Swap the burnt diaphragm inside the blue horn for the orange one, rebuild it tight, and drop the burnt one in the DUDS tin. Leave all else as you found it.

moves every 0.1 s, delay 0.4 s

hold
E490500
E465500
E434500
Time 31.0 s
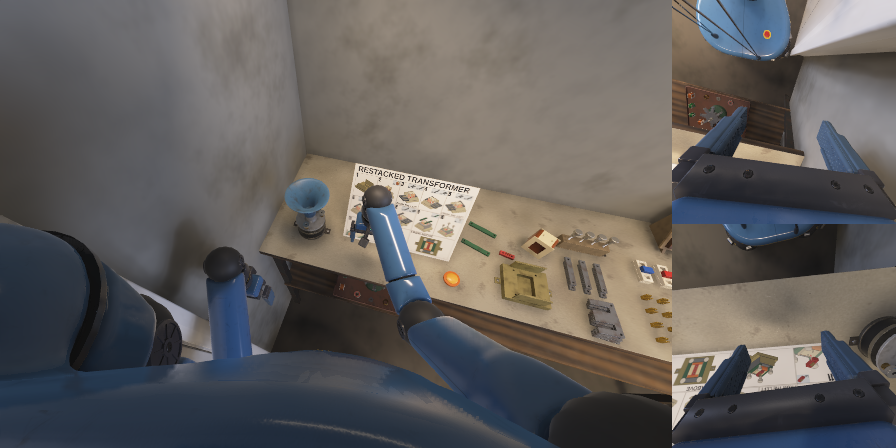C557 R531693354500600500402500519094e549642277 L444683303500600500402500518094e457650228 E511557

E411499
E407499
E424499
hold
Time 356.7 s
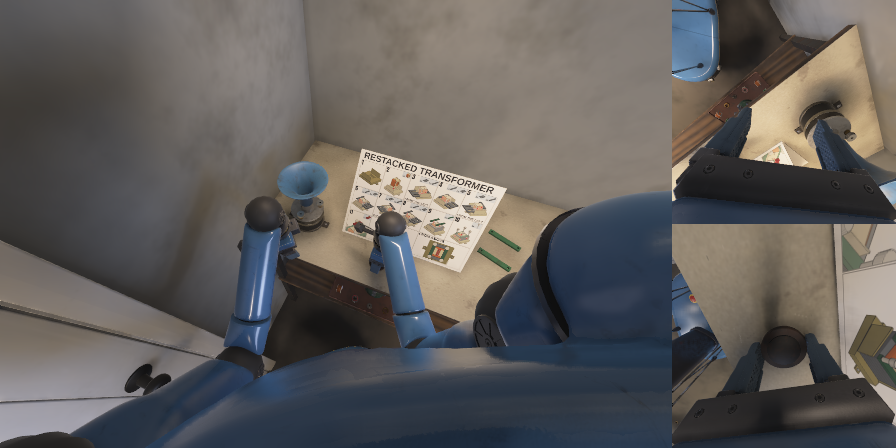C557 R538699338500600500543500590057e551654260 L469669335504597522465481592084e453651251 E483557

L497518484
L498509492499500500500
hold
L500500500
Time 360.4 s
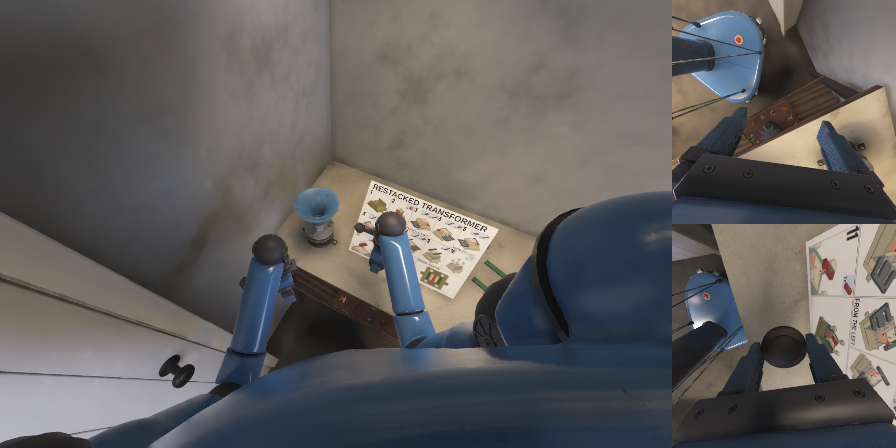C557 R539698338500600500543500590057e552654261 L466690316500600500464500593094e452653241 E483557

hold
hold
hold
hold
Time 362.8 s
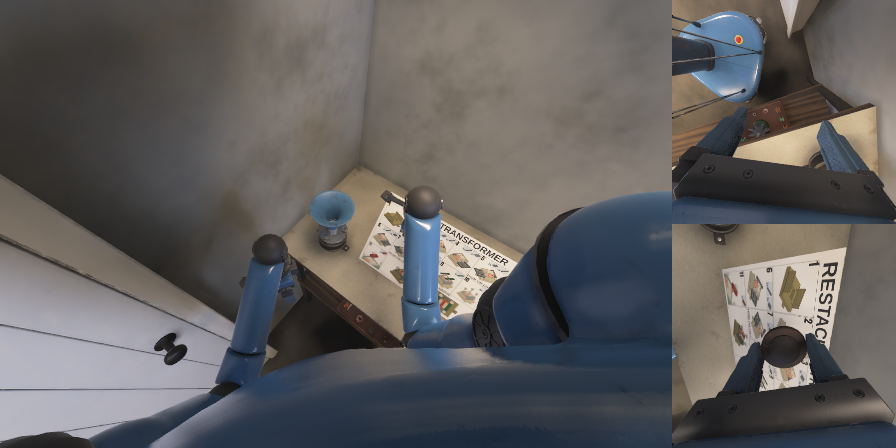C557 R562662354518592535540461583057e551653268 L465690316500600500464500593094e451653240 E483557

R538506528496500504500
R534521524492500505500
R529533518488500506500
R522542511487500506500
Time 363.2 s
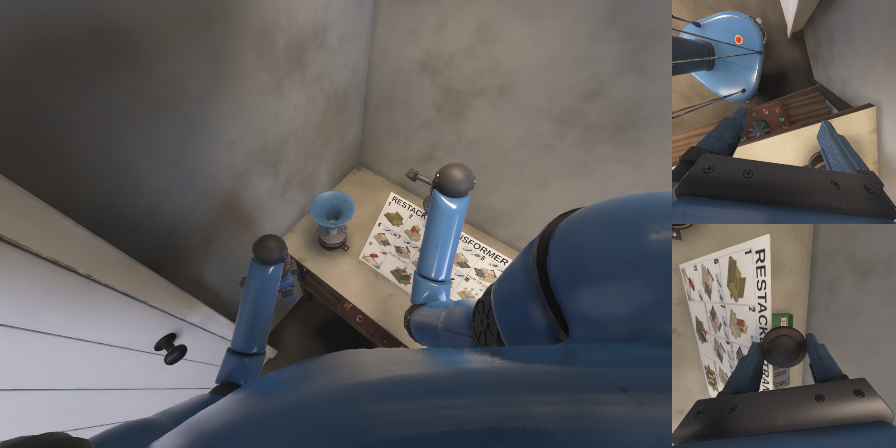C557 R578652367518589541539455580057e556651282 L465690316500600500464500593094e451653240 E483557

R516548506487500506500
R511551501487499505500
R509550499488500505500
R507546498490500504500
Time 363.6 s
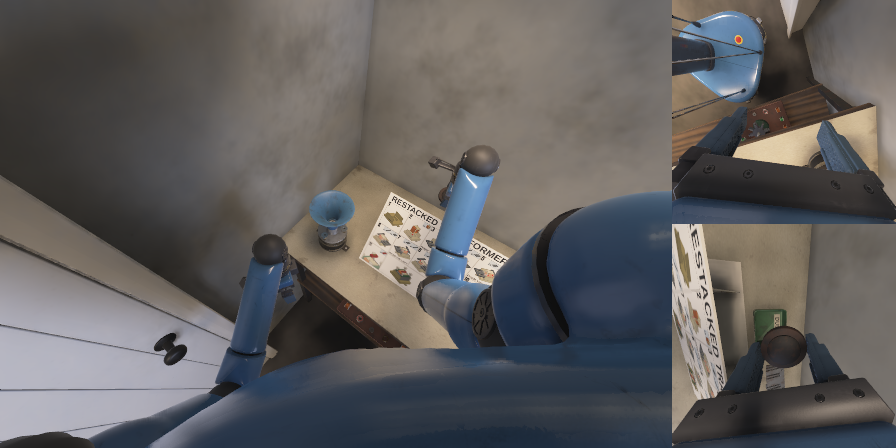C557 R593660377511595530542468585057e564646295 L465690316500600500464500593094e450653240 E483557

R507541498492500504500
R506533499494500503500
R505526500495500502500
R504518500496500501500
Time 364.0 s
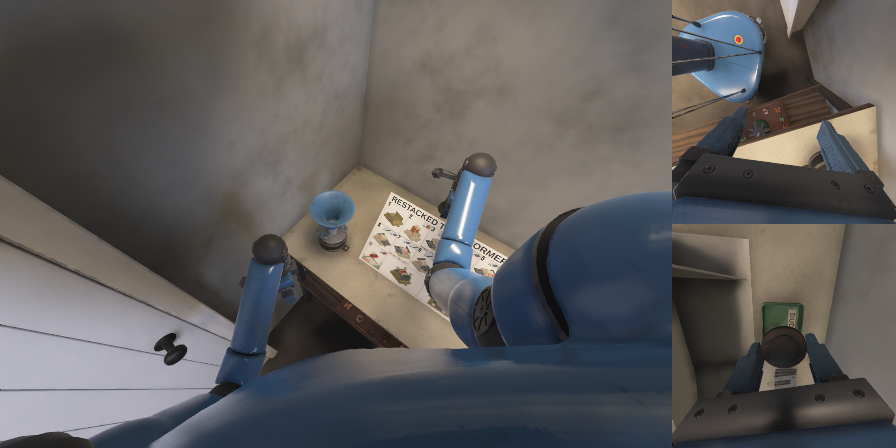C557 R599681379502599512543489589057e568642300 L465690316500600500464500593094e451653240 E483557

R503511499
R501505499
R500501500500500500500
hold
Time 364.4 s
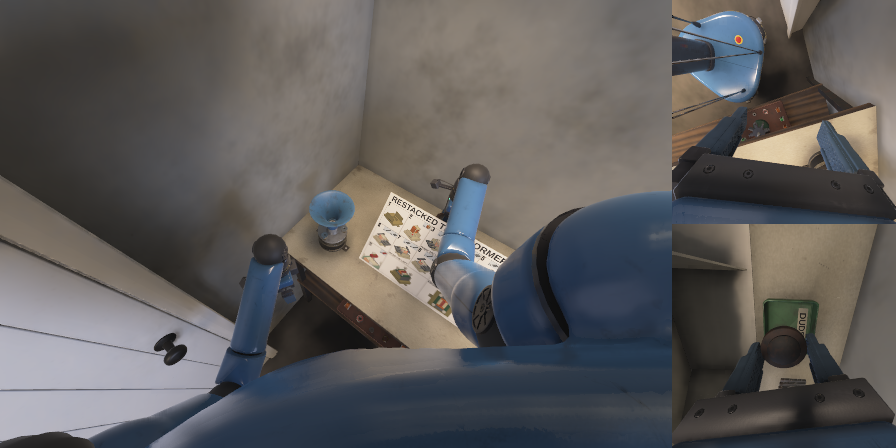C557 R602697379497600501544500590057e571639305 L465690316500600500464500593094e450653240 E483557

hold
R502508499498500500500
R504516499495500500500
R506521499494500500500
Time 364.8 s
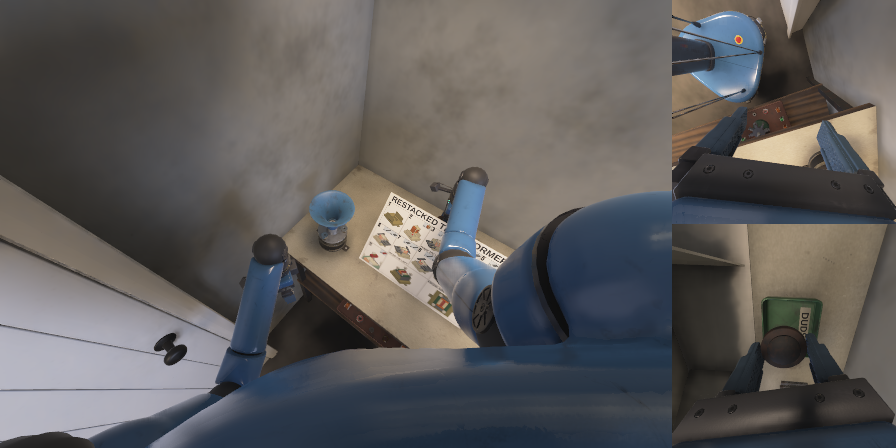C557 R603700379497600499544502590057e572638306 L465690316500600500464500593094e451653240 E483557

R506524500494500500500
R504523499495500500500
R502518499496499500500
R501511499497499500500
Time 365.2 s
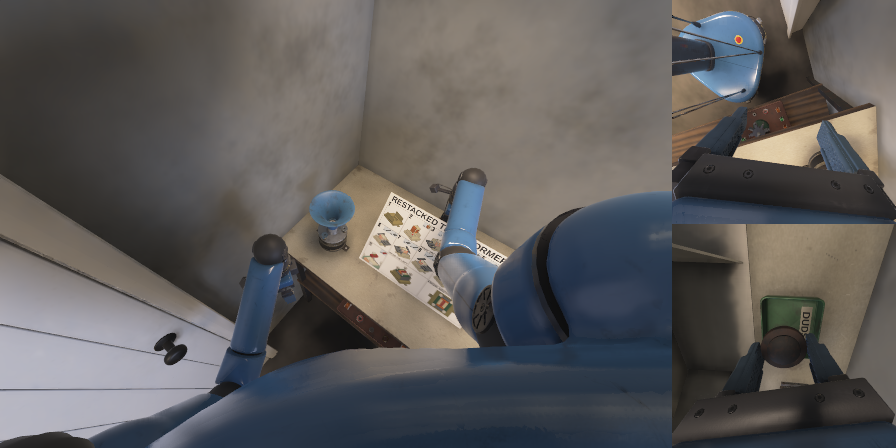C557 R604704378497600494544507590057e574635311 L465690316500600500464500593094e451653240 E483557

R500505499
R500503500
R500502500500500500511
R500501500
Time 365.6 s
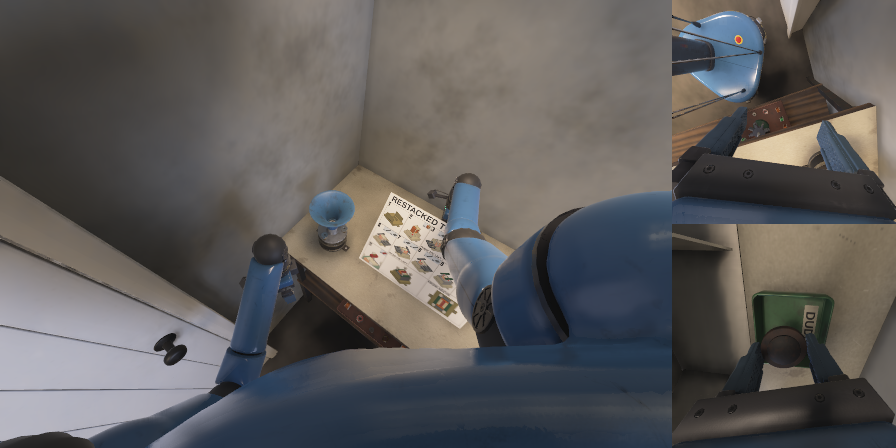C557 R606713378497599487543513589057e576629316 L465690316500600500464500593094e450653240 E483557

hold
R500500500
R500500500
hold
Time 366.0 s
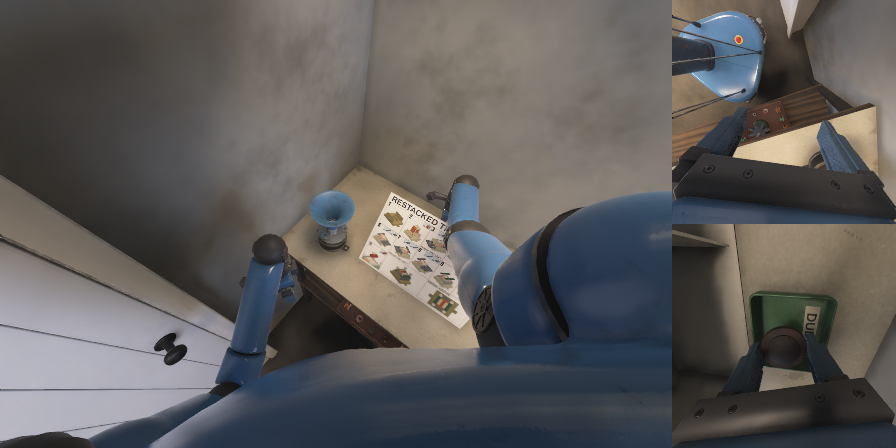C557 R606715378497599486543514589057e578626319 L465690316500600500464500593094e451653240 E483557

hold
hold
R499492500501500500500
R498483501503500499526
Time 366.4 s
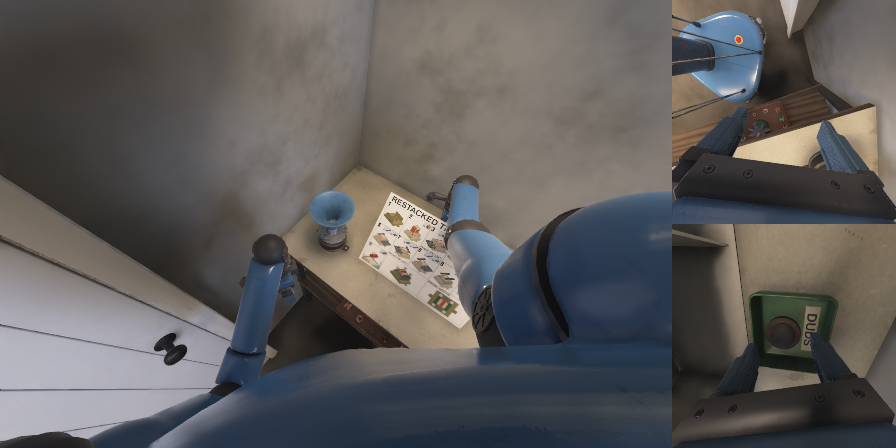C557 R606716378497599486543514589068e578626319 L465690316500600500464500593094e451653240 E483557

R497474501504500499500
R495467502505500498500
R494459503507500497500
R494454503509500497500
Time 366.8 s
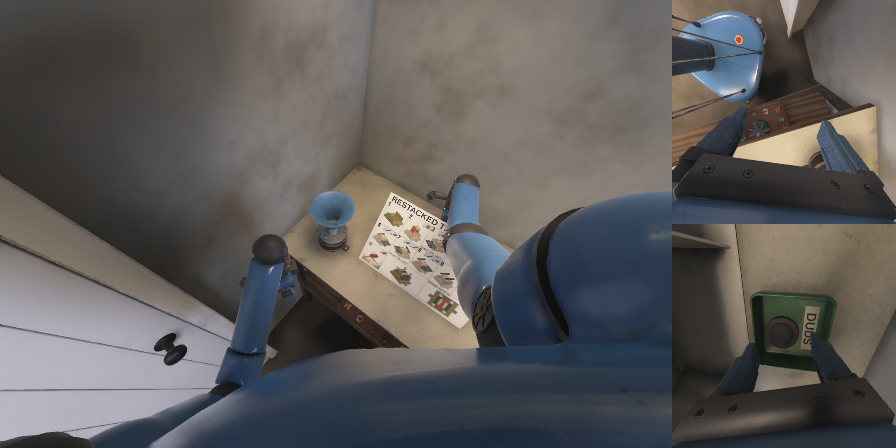C557 R606713378497599487543513589068e577628318 L465690316500600500464500593094e450653240 E483557

R494451503510500497500
R493451504510500496500
R492451504510500495500
R491451503511500495500
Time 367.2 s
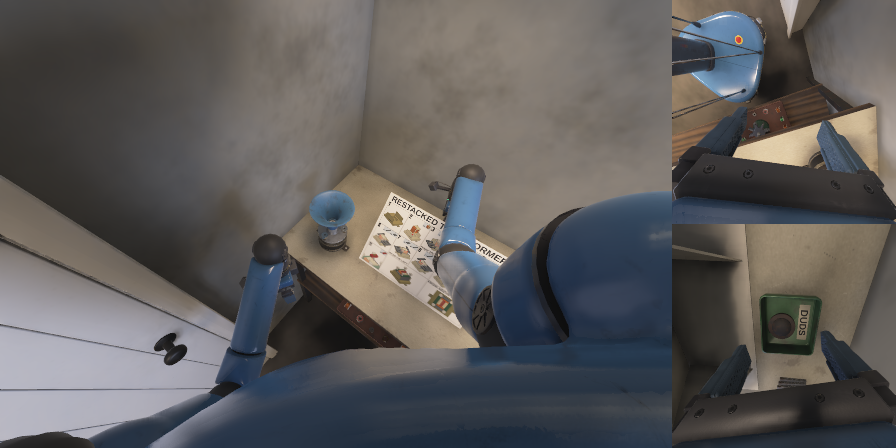C557 R604698379500600497543503590094e572636309 L465690316500600500464500593094e451653240 E483557

R490452500512500494500
R488453498512500494500
R484455494513500494500
R480458489513500494500
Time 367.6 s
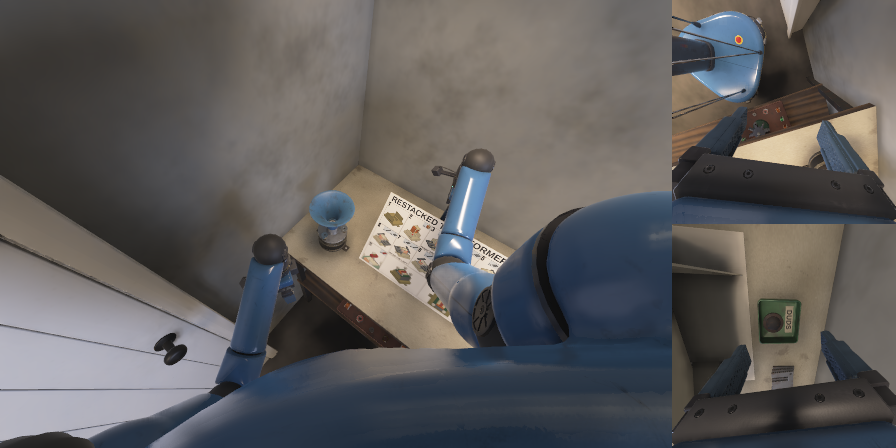C557 R600676381507599513543486589094e568641303 L465690316500600500464500593094e450653240 E483557

R475469481511500494500
R470482474509500495500
R468498470505501497500
R467511468
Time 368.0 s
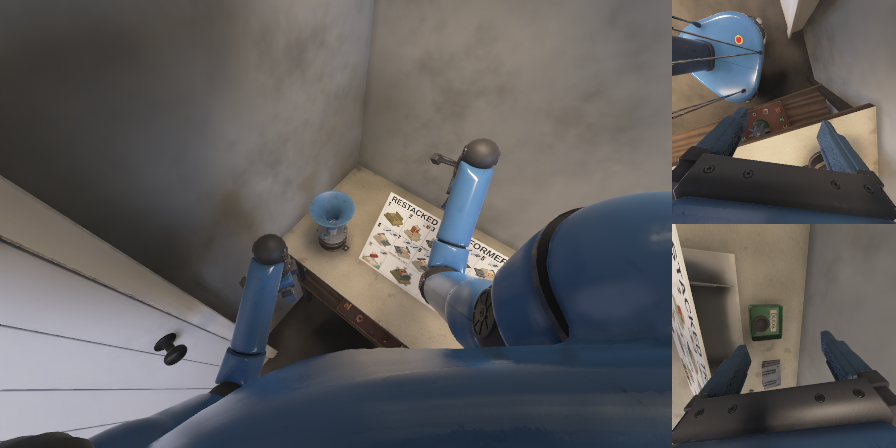C557 R594656379516594532540465584094e564644298 L465690316500600500464500593094e451653240 E483557

R467520469498500500500
R468524471497500501500
R469523470497500501500
R470520468
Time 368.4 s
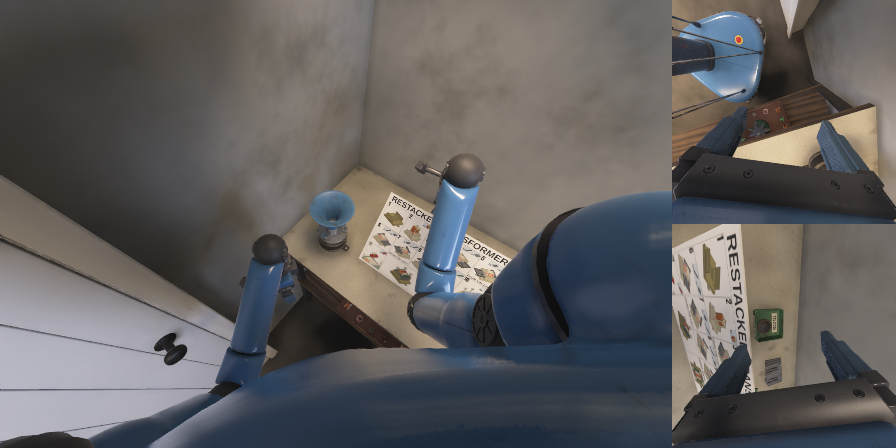C557 R581651368522588541538453580094e557650286 L465690316500600500464500593094e451653240 E483557

R472515469500500501500
R476512472501500502500
R482509476501499502500
R486507480
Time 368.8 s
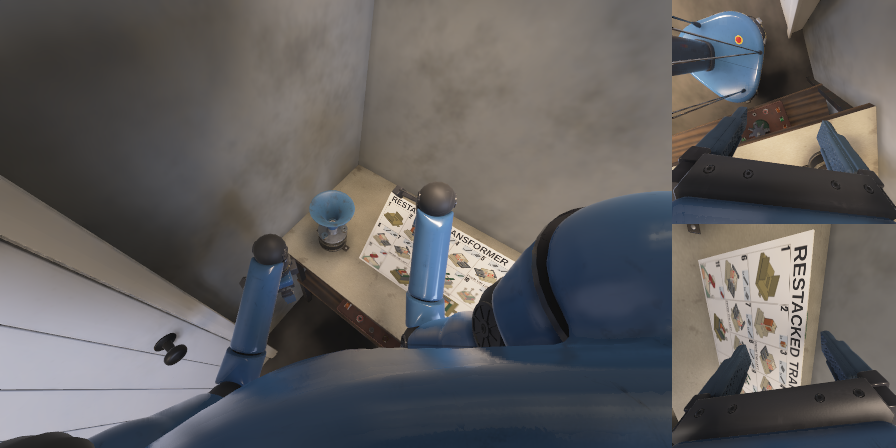C557 R565661352521590538538456581094e551654263 L465690316500600500464500593094e451653240 E483557

R490505486
R493504492501500501500
R496502496
hold
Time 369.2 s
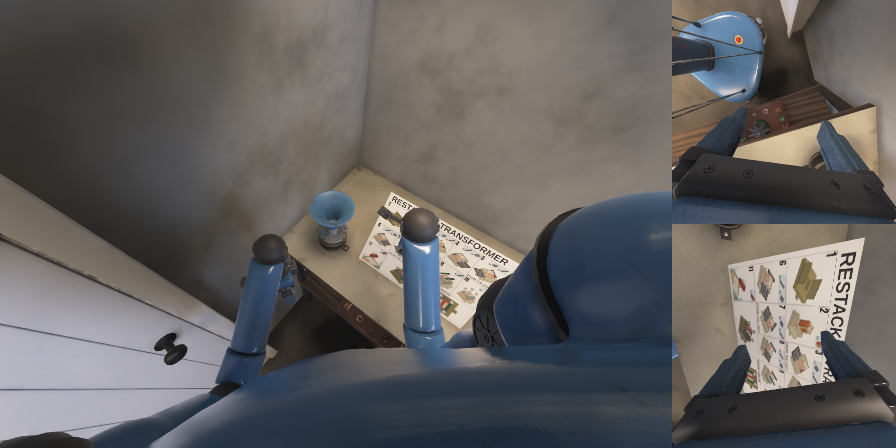C557 R558665343520590540539456581094e552653252 L465690316500600500464500593094e451653240 E483557

hold
hold
hold
hold
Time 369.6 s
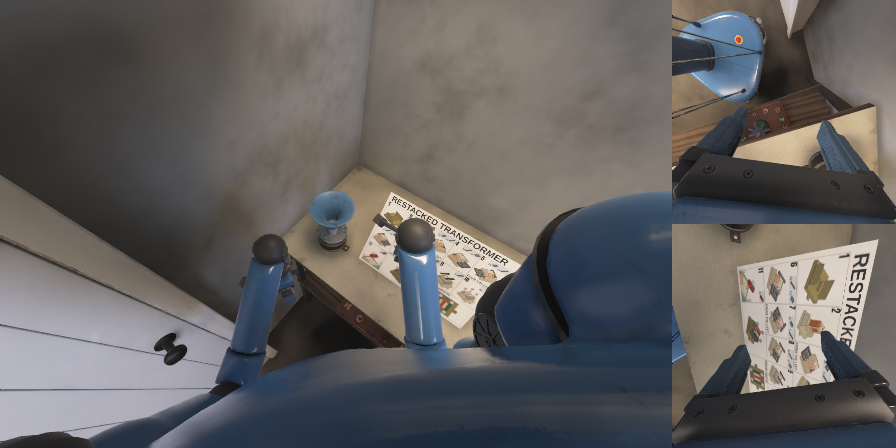C557 R555667339519589541539455580094e553653246 L465690316500600500464500593094e451653240 E483557

hold
hold
hold
hold
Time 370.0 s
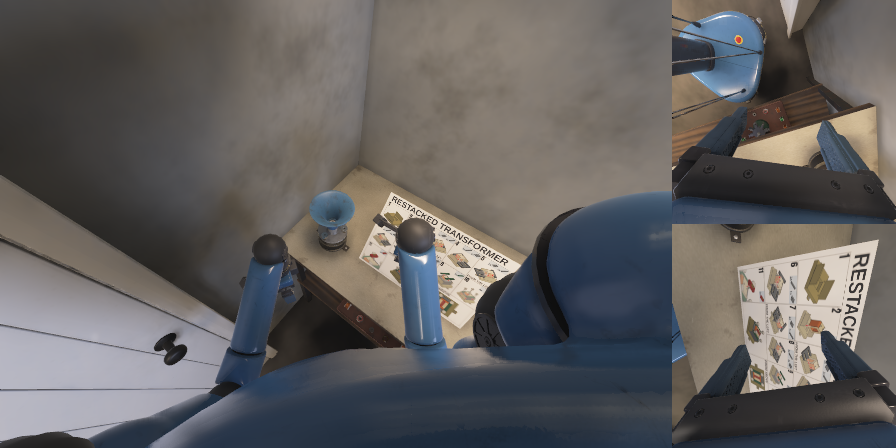C557 R555667339519589540539455580094e553653246 L465690316500600500464500593094e451653240 E483557

hold
hold
hold
hold
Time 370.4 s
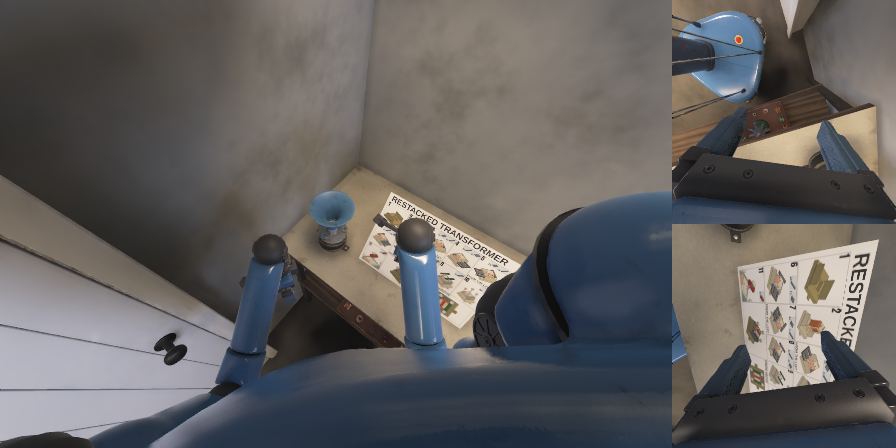C557 R555667339519590540539455581094e553653246 L465690316500600500464500593094e451653240 E483557

done
